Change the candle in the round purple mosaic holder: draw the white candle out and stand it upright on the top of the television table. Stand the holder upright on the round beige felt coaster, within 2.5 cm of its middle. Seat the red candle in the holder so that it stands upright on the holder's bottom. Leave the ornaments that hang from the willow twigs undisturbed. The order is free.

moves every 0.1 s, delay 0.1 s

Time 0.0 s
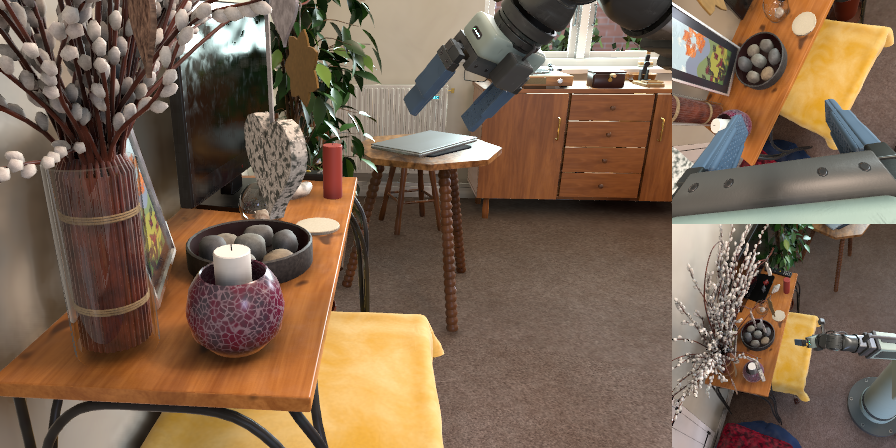C520 R534529435448575541581529551094e587495417

hold
R495503499496502504500
R488507498491504510496
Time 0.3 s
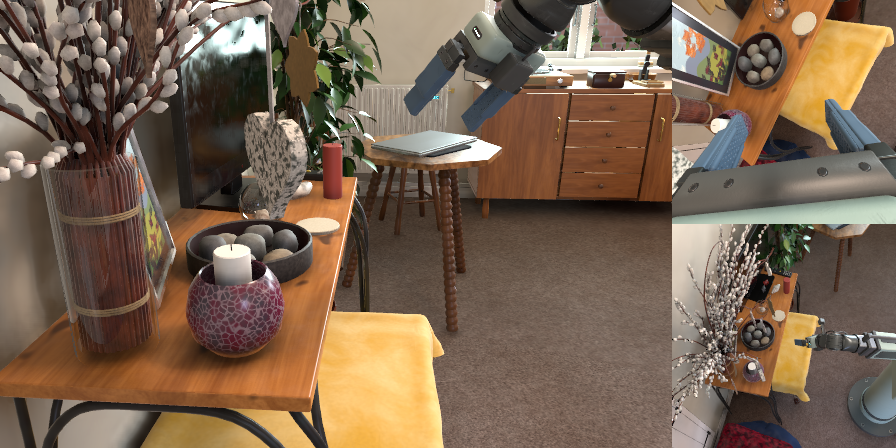C520 R534529435447575540581530551094e587495417

R482512497485507515500
R478516496479509518494
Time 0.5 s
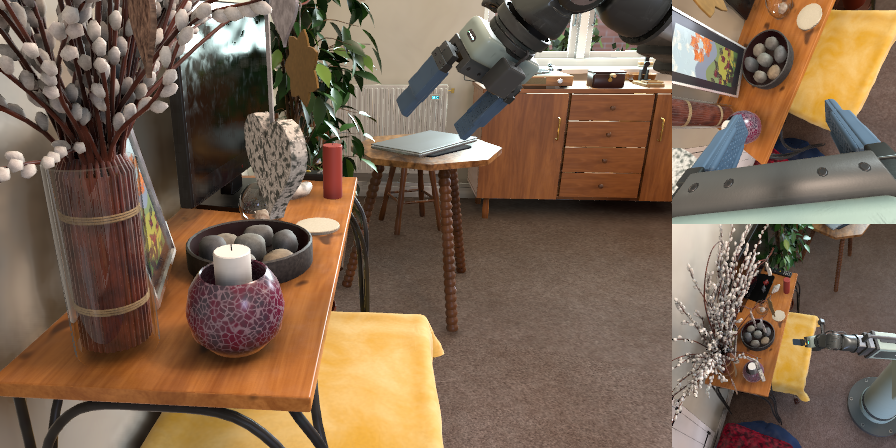C520 R529532434440572535579545541090e587499419

R475518493475509519500
R474518489471509518497
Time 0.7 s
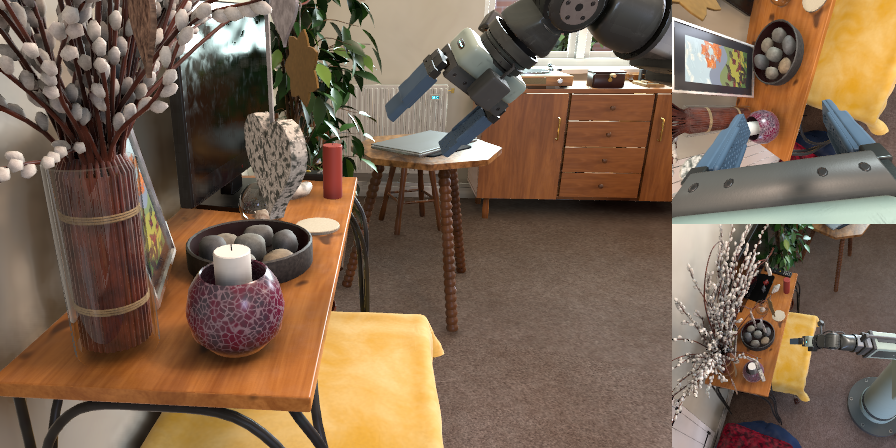C520 R524536433433569526574562526088e586504422

R475518486468508516500
R478518484467507512497
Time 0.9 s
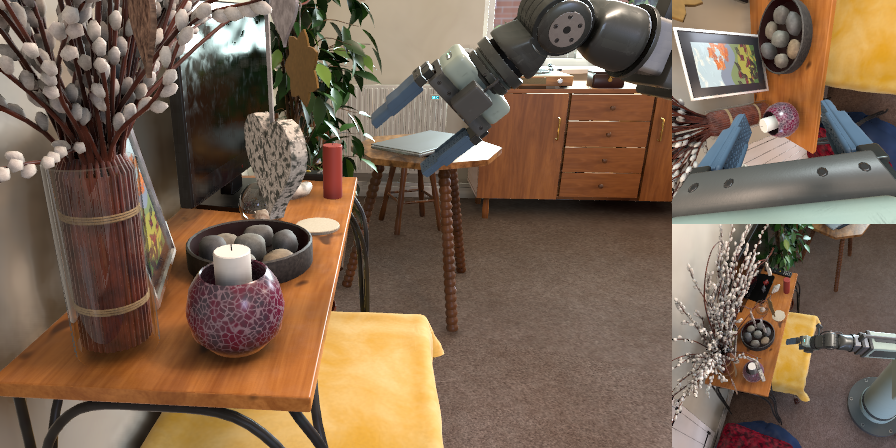C520 R520539430427566517568572510085e585506424

R479519483465507508500
R481518482464506505496
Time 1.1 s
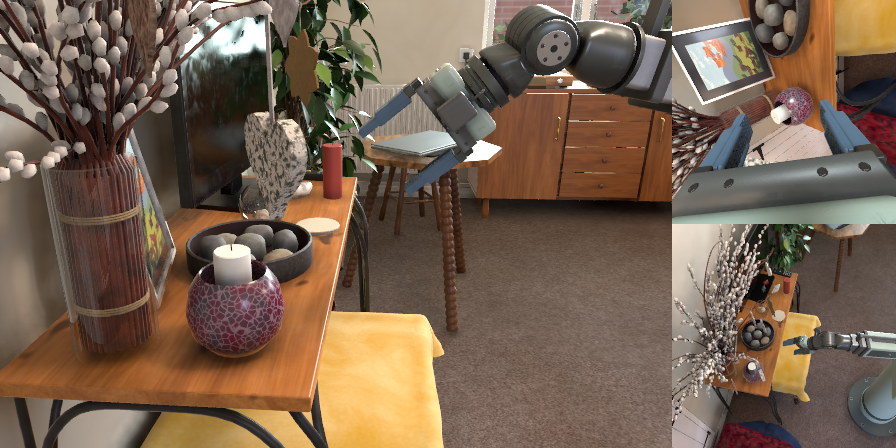C520 R515543427423563505562577487082e584511427

R482518483464506501500
R483518485464506498496
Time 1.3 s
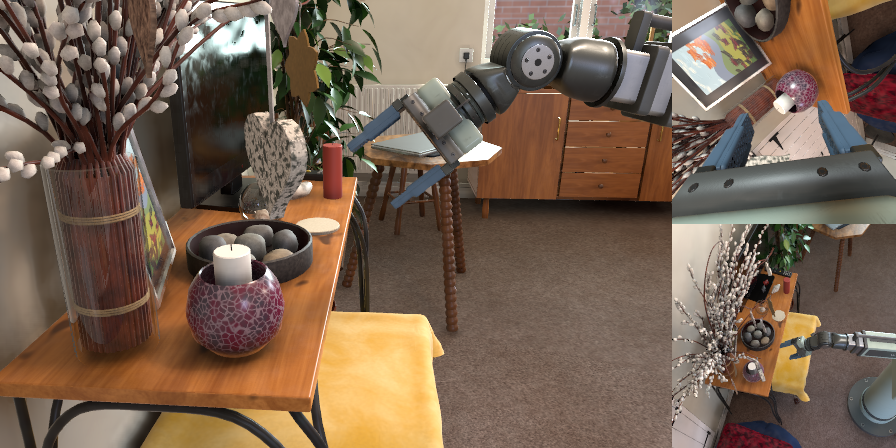C520 R511547423421561492559572464078e581515430

R482518487464507495500
R482516490466507492494
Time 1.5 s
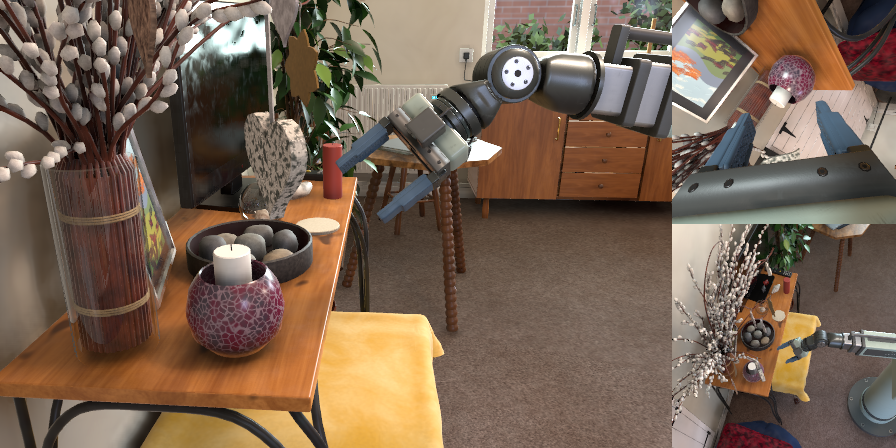C520 R507551420422559479558557443074e577520433

R478515494467508488500
R472512497468508486500
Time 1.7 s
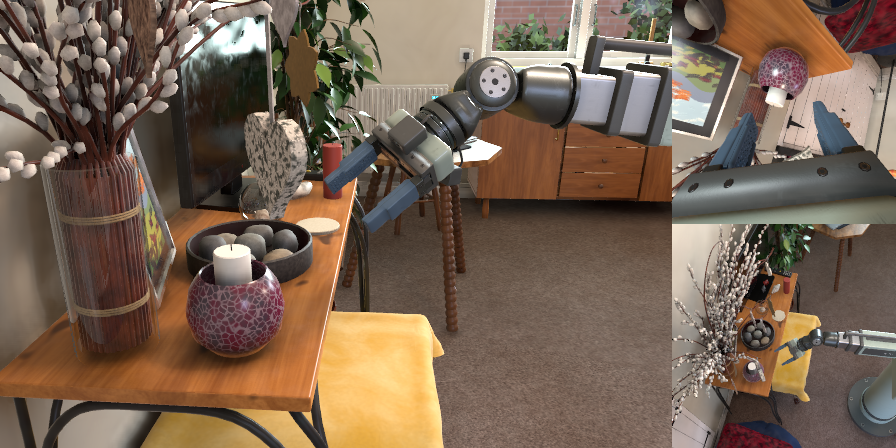C520 R501556418426558466558530424068e569524438

R465509498475505488500
R461507498486499492500
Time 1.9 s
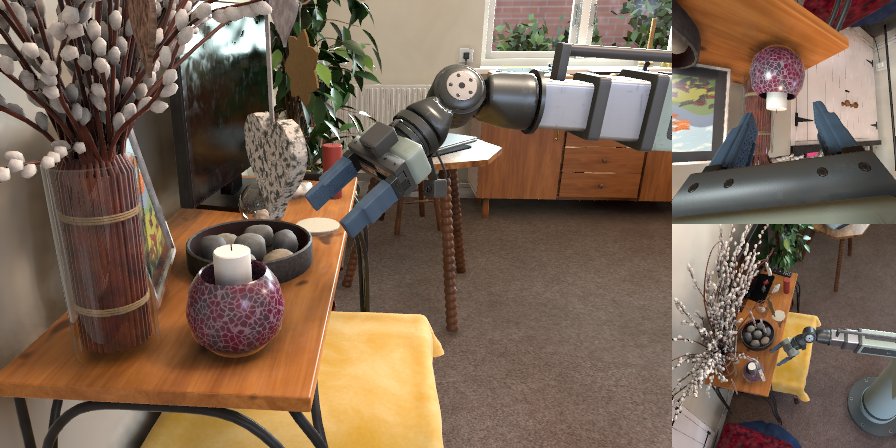C520 R496557417429557460556513418068e564526440

R463506498493497495500
R470504499497497498500
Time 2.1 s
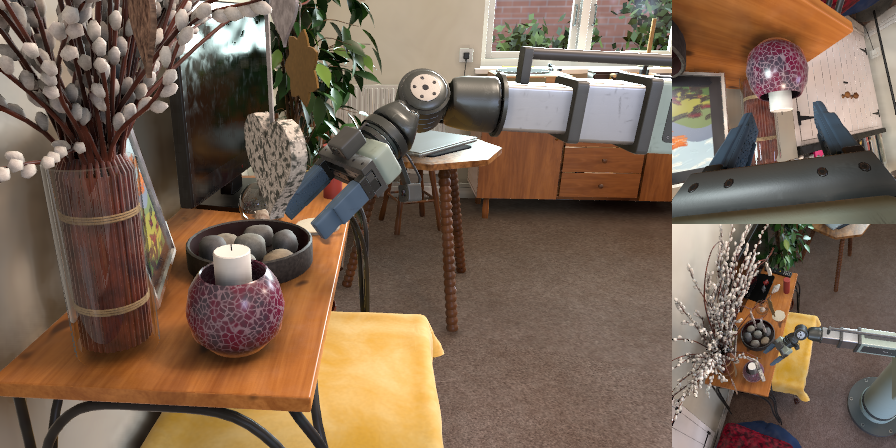C520 R487559417432557454558503418068e554527443

R481502499498497499500
R492501500
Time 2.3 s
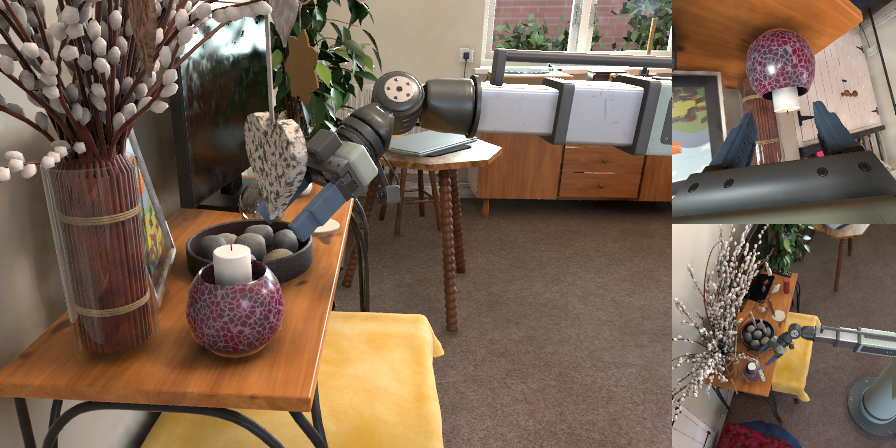C520 R482559416434557451560500420068e546528444

R499500500500500500500
hold
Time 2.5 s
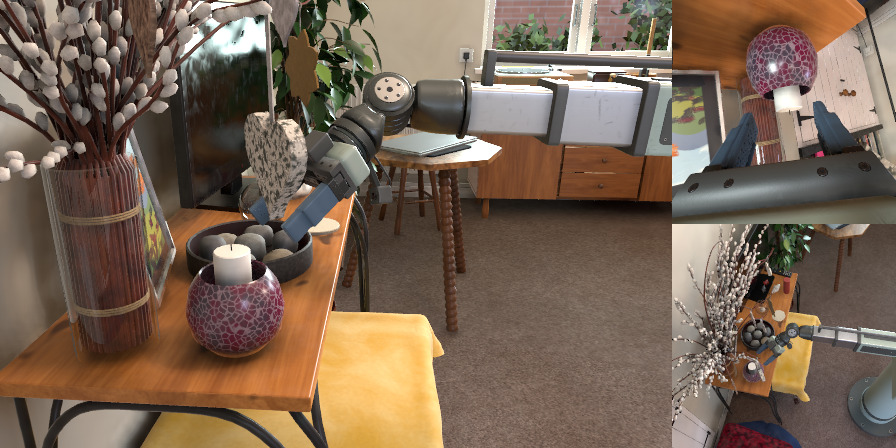C520 R481560416435557450560499420068e543528445

hold
R495503495
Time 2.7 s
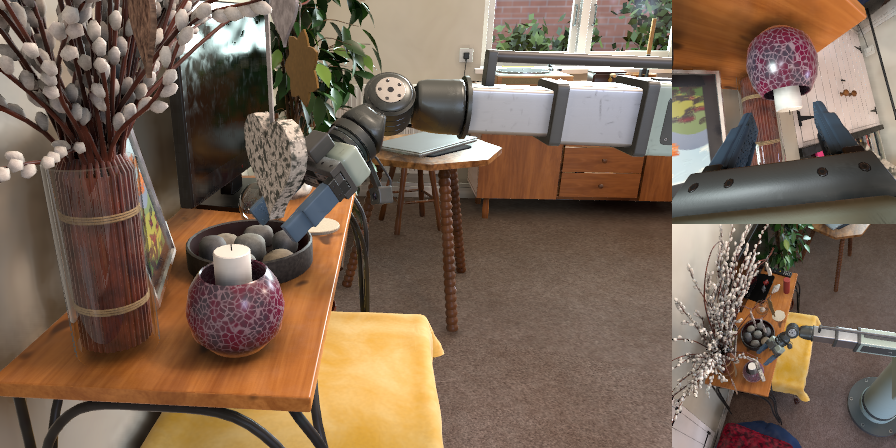C520 R481560416435557451560500420068e543528444

R486508488500500500497
R478511482
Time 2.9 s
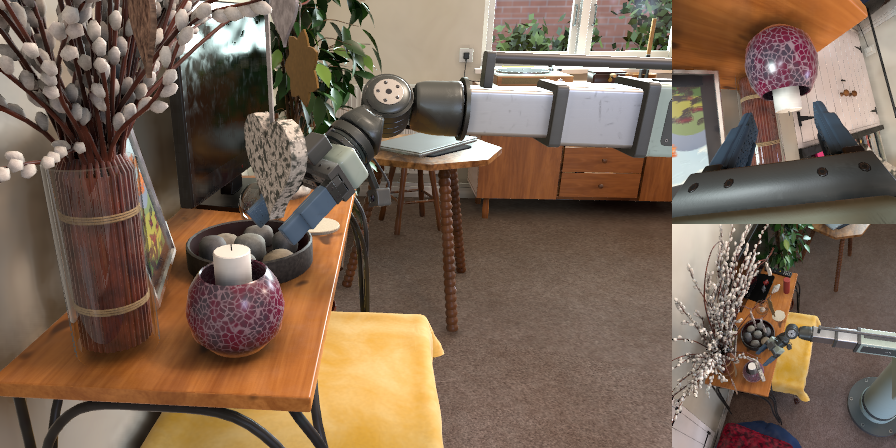C520 R478561414435557451560500420068e540529442

R475513479
R477512481
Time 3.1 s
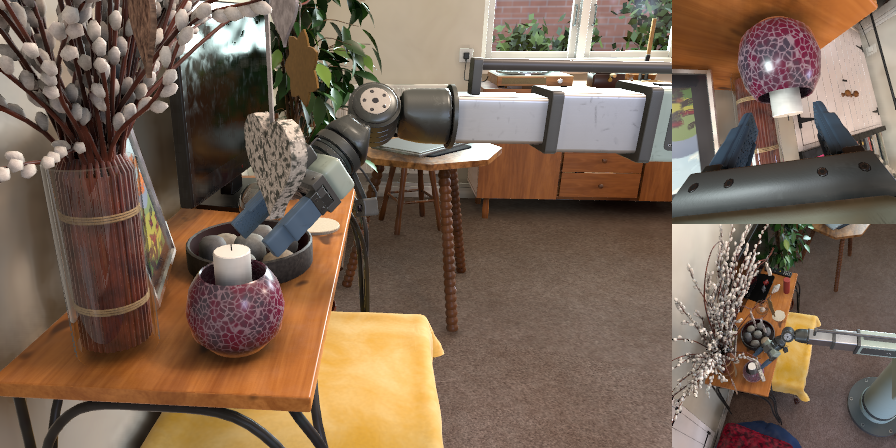C520 R474563410435557451560500420068e538530440

R483509486500500500497
R490505491
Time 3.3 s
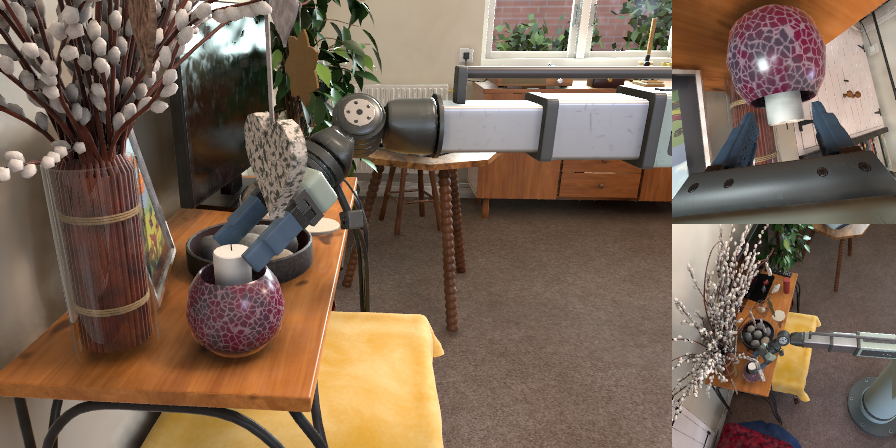C520 R469566407435557451560500420064e533533437

R496503496
hold
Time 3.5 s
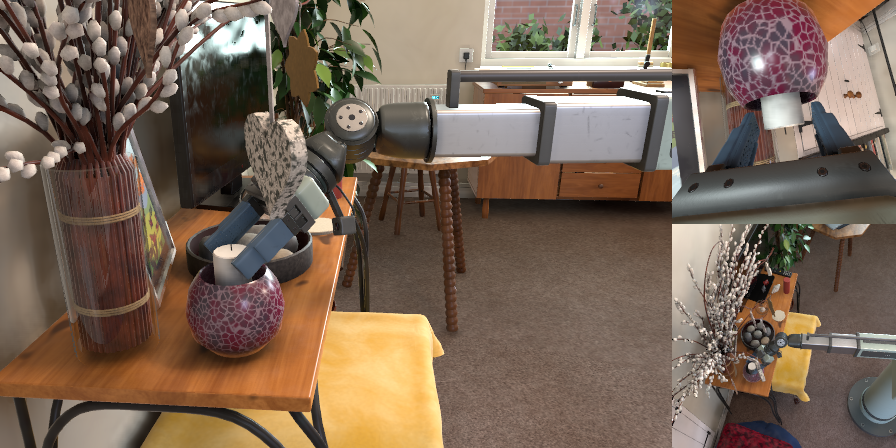C520 R467567405435557451560500420064e530534435

R500500500500500500466
hold
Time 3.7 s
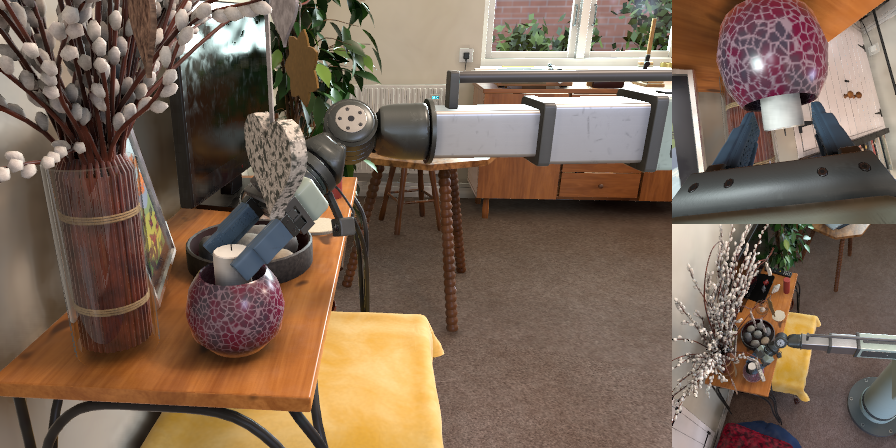C520 R467567405435557451560500420055e530534434

hold
hold
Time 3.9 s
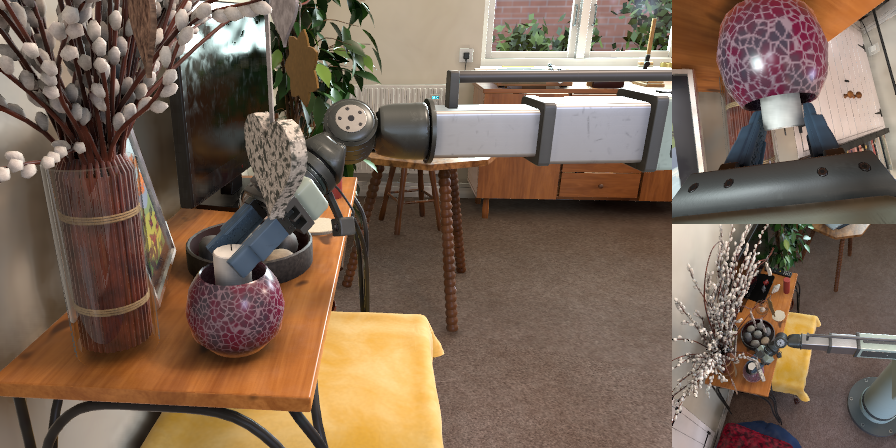C520 R467567405435557451560500420044e530534434

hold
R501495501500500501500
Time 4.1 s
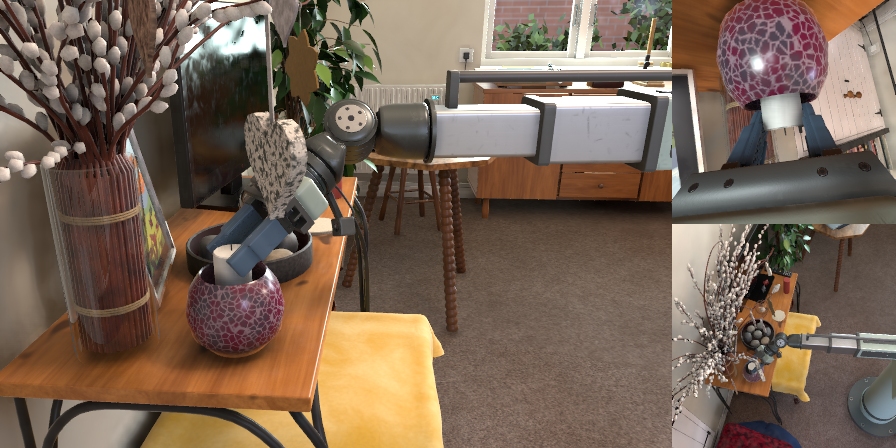C520 R467567405435557451560500420043e530534434

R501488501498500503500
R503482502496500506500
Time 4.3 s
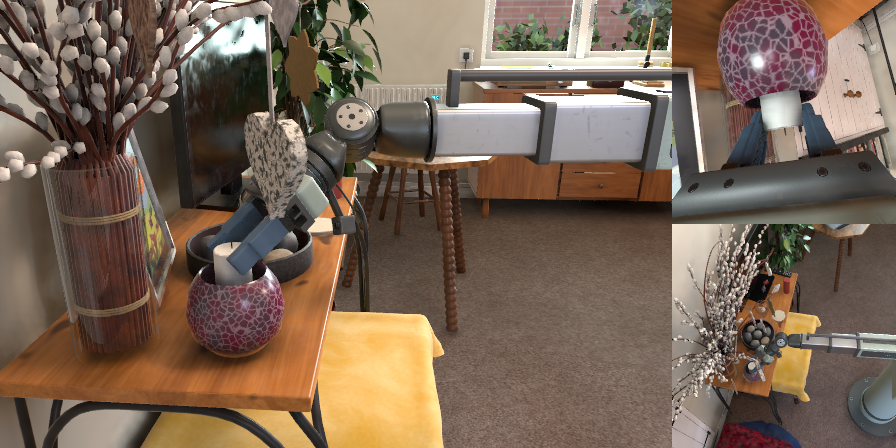C520 R468565405434557450560500420044e530533435

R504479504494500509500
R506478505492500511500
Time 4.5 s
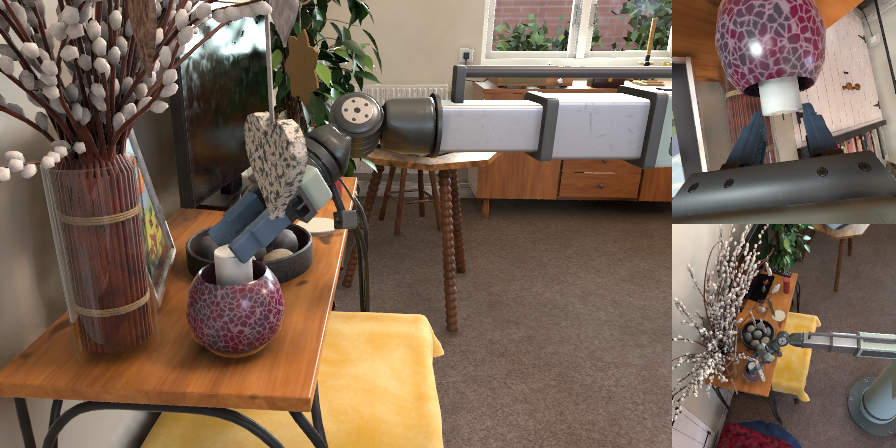C520 R469560406430549448560500420045e534532437

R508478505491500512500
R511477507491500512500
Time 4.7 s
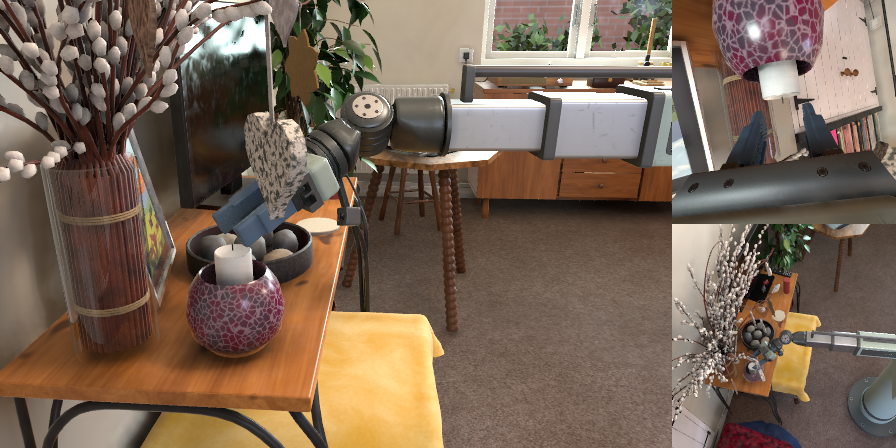C520 R470555407426539445560500420044e537533439

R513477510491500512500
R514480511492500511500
